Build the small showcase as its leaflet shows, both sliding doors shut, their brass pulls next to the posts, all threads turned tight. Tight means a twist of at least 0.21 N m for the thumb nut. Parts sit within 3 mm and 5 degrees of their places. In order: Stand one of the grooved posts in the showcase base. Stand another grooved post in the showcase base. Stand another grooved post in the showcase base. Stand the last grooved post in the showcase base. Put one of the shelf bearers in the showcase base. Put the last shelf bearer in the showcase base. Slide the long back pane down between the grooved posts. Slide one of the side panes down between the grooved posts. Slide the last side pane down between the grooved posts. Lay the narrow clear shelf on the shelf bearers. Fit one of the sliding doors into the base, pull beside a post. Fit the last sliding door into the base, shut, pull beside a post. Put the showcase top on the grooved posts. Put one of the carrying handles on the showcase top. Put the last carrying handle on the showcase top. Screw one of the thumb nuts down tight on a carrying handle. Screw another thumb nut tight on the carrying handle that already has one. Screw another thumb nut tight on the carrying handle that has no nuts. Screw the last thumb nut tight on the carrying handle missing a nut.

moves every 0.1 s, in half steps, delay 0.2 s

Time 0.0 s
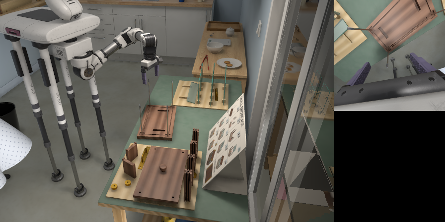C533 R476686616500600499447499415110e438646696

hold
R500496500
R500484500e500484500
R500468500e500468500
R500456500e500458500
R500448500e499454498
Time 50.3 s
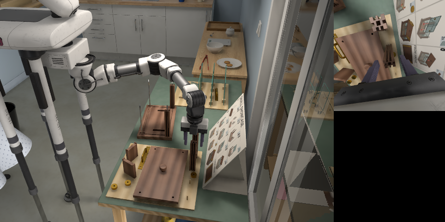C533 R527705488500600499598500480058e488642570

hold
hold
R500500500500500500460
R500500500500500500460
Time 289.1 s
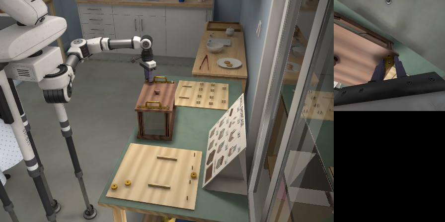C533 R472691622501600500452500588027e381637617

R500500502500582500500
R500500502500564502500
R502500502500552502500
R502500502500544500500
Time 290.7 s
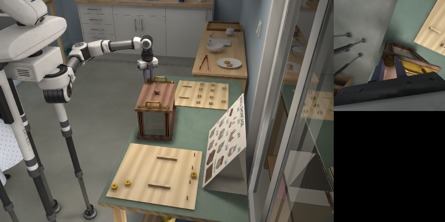C533 R472691622500600500592500538027e382642618

R502498500500544500500
R502498500500544500500
R502498500500544500500
R502498500500544500500
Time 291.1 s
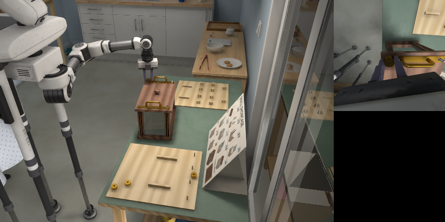C533 R472691622500600500599500510027e382643618

R502498500500542500500
R502498500500542500500
R502498500500544500500
R502498500500544500500
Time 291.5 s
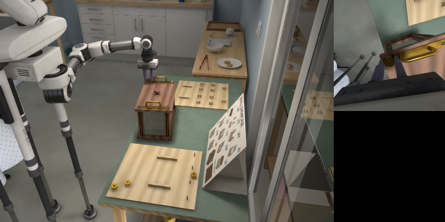C533 R472691622500600500597500474027e382644618

R502500498500532500500
R502500498500520500500
R502500498500516500500
R502500500500514498500
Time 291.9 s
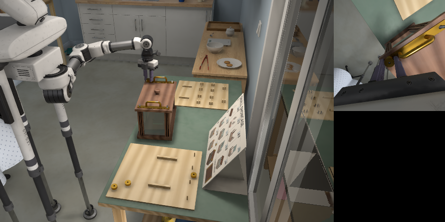C533 R472691622500600500586500449026e383644618

R502500500500514498500
R502500500500516500500
R502500498500528500500
R502500498500536500500
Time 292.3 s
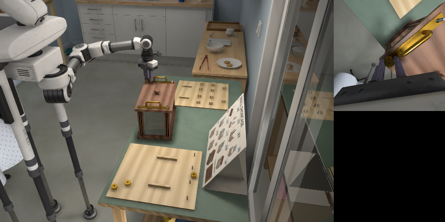C533 R472691622500600500580500440025e383645618

R502500498500532500500
R502500500500522500500
R500500500500498500500
hold
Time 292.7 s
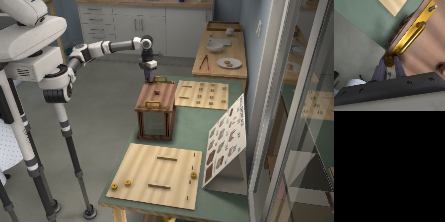C533 R472691622500600500566500425025e383645618

hold
hold
hold
R500500500500506500500
R500500500500516500500
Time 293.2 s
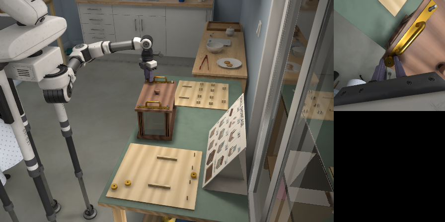C533 R473691622500600500567500426025e383645618

hold
R500500500500508500500
hold
hold
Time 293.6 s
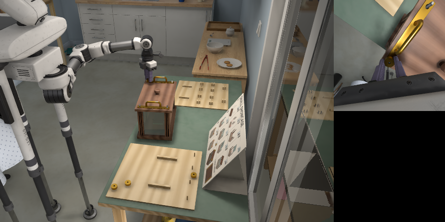C533 R473691622500600500563500422025e383645618

R500500500500502500510
R500500500500502500507
hold
hold
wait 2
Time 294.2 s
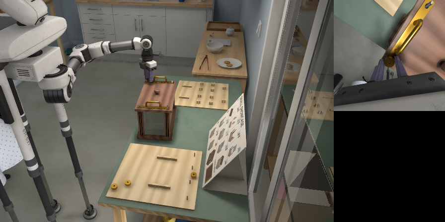C533 R473691622500600500562500421029e383645618

hold
hold
R500482498
R502460496500498500500
R506438481500488500500e507448491
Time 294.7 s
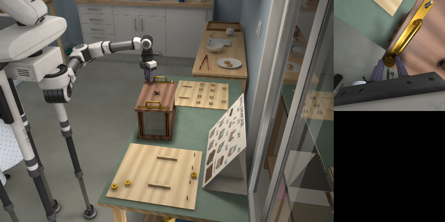C533 R472691622500600500561500421032e383645618

R515428463500472500506e517432486
R525448436500452500500e525444486
R535478413500434500500
R538498402500428500500
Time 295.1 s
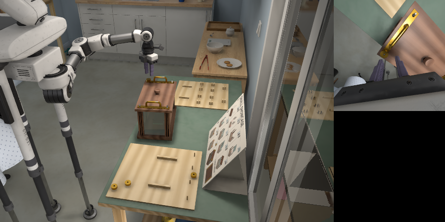C533 R474679618500600501569500428032e385635616

R538504402500428500500
R538506402500426500500
R538506404500426498500
R538506402500426498500
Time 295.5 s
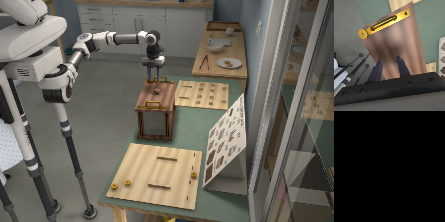C533 R483677595500600501598500478038e393629613

R538506404500426500500
R538506402498426500500
R538506404500426498500e562502473
R536504405500426498500e566508470
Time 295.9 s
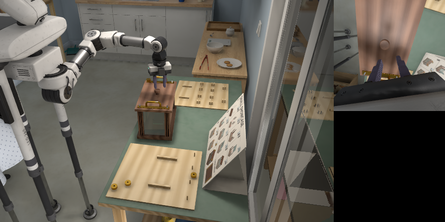C533 R490678577500600501596500527038e405623608

R538506404500426498500e565500462
R538506404500426498500e569510460
R536506403500428500500e568510456
R536506405500428500500
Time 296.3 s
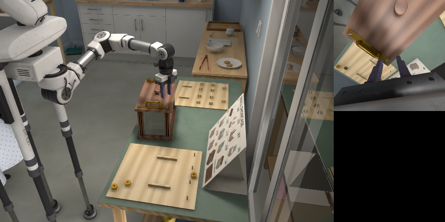C533 R499680553500600501562499579038e420623600

R538506404500426498500
R538504402500426498500e561504441
R536504403500426498500e563518438
R536506405500426498500e558512433
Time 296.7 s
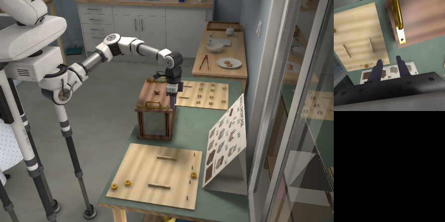C533 R507681532500600500511500599038e434623589

R538506404500426498500e552500425
R538506402500426500500
R536506403500428500500
R536506405500428498500
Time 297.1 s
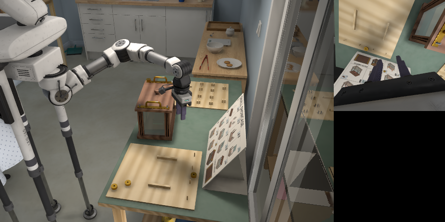C533 R516682510500600500456500590038e447625573

R536510405500426498500
R536526407500430498500
R533546413500436498500
R525574438500452498500
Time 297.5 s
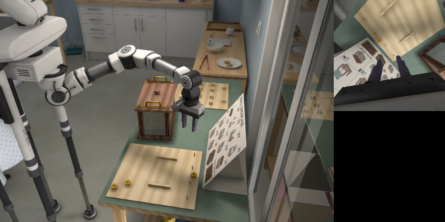C533 R523684489500600500416500554038e456625553

R515596463500470498500
R507608483
R502608496500496500500
R500600502
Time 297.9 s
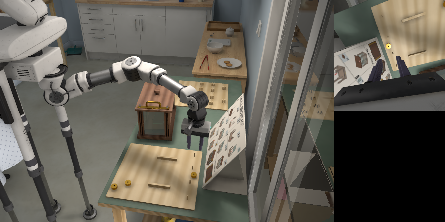C533 R528702477500600500403500525038e462633539

R500584502
R500562500
R500540500
R500518500
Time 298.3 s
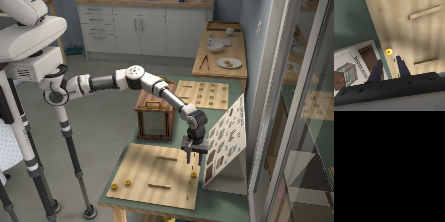C533 R528722477500600501403500524038e464644538

hold
hold
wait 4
R500518500
R500536500
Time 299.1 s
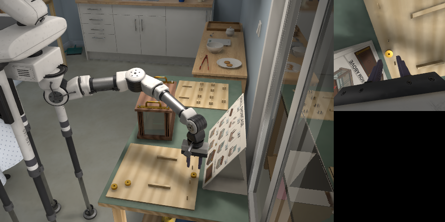C533 R528726477500600500403500524038e464646538

R500548498500500498500
R500552498
R500546500
R502534500
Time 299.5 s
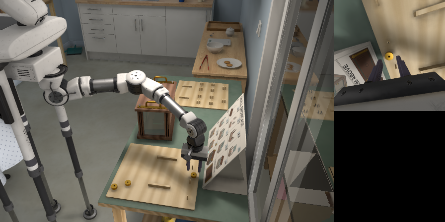C533 R528731477500600500403500524038e464650538

R500518500
hold
hold
R502500500500500500462
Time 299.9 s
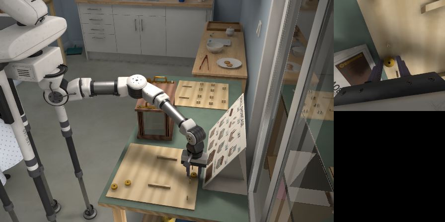C533 R528740476501600500403501525038e465654536

hold
hold
hold
hold
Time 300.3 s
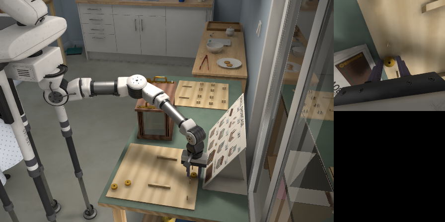C533 R528740477501600500403501525038e465654536

hold
hold
hold
R500480500
R500458500
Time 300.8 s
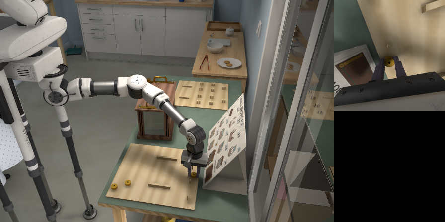C533 R528740477501600500403501525026e465654536

R500430500
R498410504
R496400520498494500500
R494406543498490500500
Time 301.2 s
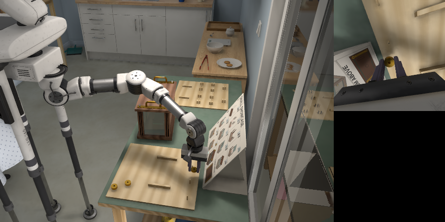C533 R528729476501600500403501525026e464649538

R490428571500484502500
R486450592500478502500
R485464602500474502500
R485468606500474502500
